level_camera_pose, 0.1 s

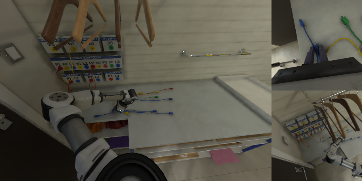R -171 588 423, -64 77 1, 1 0 100, 18. Base. Camera 607, 0 67 74, 100 0 0
R457647356436577501501500600018 B500500500

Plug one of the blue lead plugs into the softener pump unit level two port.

R457647356436577501501499600010
